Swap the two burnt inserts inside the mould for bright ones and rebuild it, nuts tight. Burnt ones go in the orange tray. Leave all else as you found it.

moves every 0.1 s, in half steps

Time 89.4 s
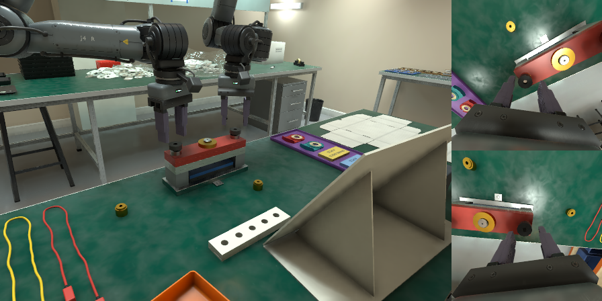C525 R471568406500600500443500418048e392510399 L509568434500600500400500503048e494511513

Re500508496
hold
R502500502
hold
hold
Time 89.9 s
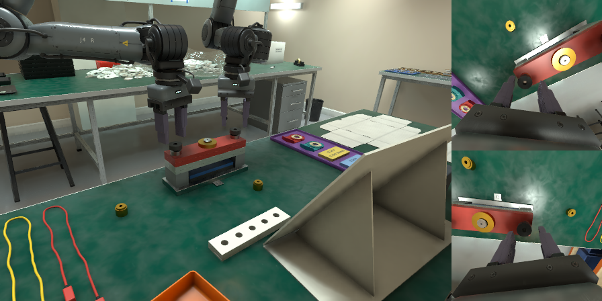C525 R471568406500600500443500418048e392511399 L509568434500600500400500503048e493512513

R506510500 L502510504
R512520502500498500500 L506520508500498500500
R510528504500496500500e502512558 L506528508500496500500
R504532502500496500500e494510572 L502532504
R498522502e496506548 L500522500500498502500
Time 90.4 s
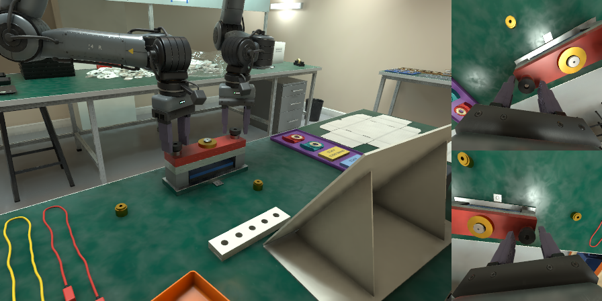C525 R472574406499600500445500417048e392513410 L510574436500600500400500501048e503513516

Re498502514
R498500496
R498500498500500500460 L500500500500500500460
R500500502500500500460 L500500502500500498460
R500500502500500500460 L500500500500500500460
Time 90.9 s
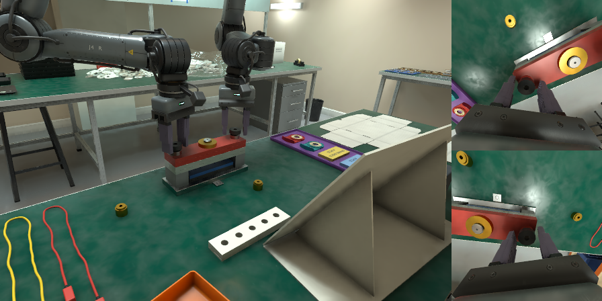C525 R472574406500600500445500416037e392513412 L510574436500600500400500501040e505513516

R500500498500500500460
R500500500500500500467 L500500500500500500467
hold
R500500500500492500500 L500500500500492500500
R500500500500454500500 L500500500500454500500
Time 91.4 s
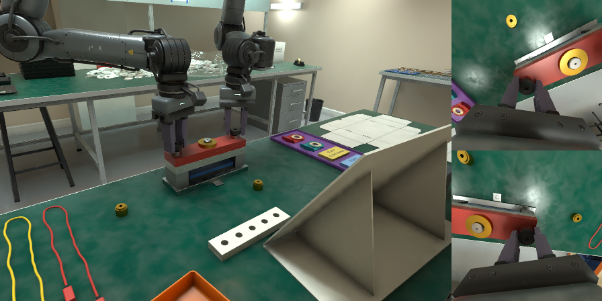C525 R472574406500600500451500413032e392513412 L510574435500600500400500494033e504513516

R500500500500412500500 L500500500500412500500
R500500500500394500500 L500500500500394500500
R500500500500390500500 L500500500500390500500
R500500500500390500500 L498500500500390500500
R500500500500392500500 L498500500500392500500
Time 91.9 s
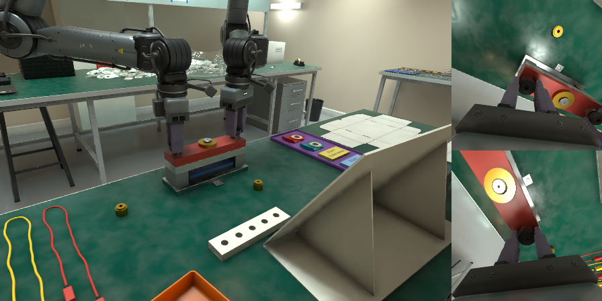C525 R472574406500600499548500412032e387512417 L510574436500600500453500412033e509512521

R500500500500392500500 L498500500500392500500
R500500500502390500500 L498500500500392500500
R500500500502390500500 L498500500500392500500
R500500500500392500500 L498500500500392500500
R500500500500392500500 L498500500500390500500
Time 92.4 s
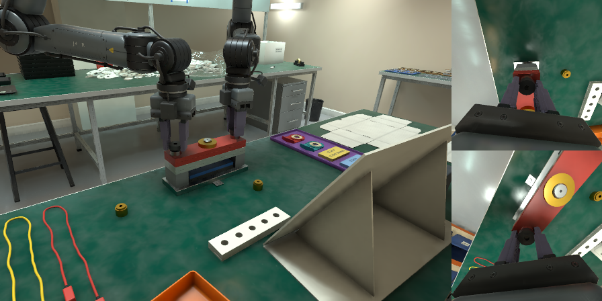C525 R472574406500600500600500497032e384511423 L510574436500600500552500415033e514511525

R500500500500392500500 L498500500500392500500
R500500500500392500500 L498500500500392500500
R500500500500392500500 L498500498500392500500
R500500500500390500500 L498500498500392500500
R500500500500390500500 L500500498500390500500
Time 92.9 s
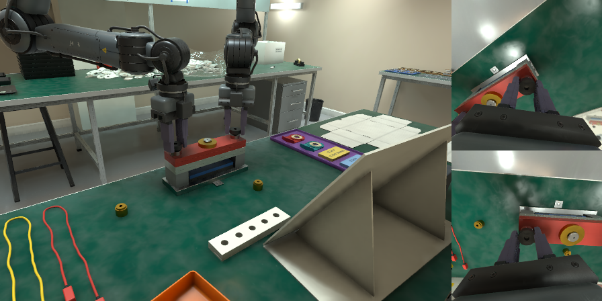C525 R472574406500600500552500585032e385511427 L510574436500600500600500502033e519511525

R500500500500392500500 L500500498500390500500
R500500500500392500500 L500500498500392500500
R500500500500392500500 L500500498500392500500
R500500500500392500500 L500500498500392500500
R500500500500390500500 L500500498500392500500
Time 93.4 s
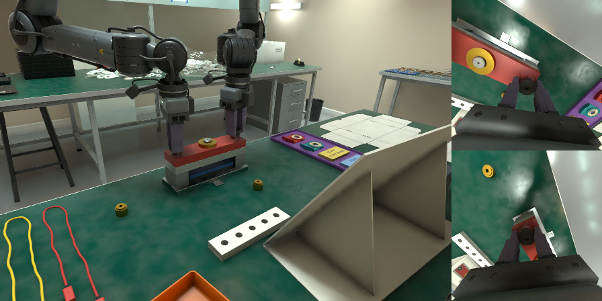C525 R472574406500600500453500588032e388511431 L510574436500600500548500588033e523511523

R500500500500392500500 L500500500500392500500
R500500500500392500500 L500500500500390500500
R500500500500392500500 L500500500500390500500
R500500500500390500500 L500500500500392500500
R500500500500390500500 L500500500500392500500
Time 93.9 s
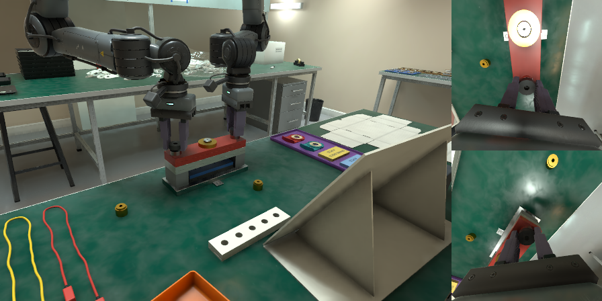C525 R472574406500600500400500503032e394513435 L510574436500600500448500585033e527513517

R500500500500392500500 L500500500500392500500
R500500500500392500500 L500500500500392500500e514504480
R500500500500392500500e508502502 L500500500500392500500e508502490
R500500500500392500500e492500494 L500500500500392500500e504500496
R500500500500390500500e496500496 L500500500500390500500e504500496
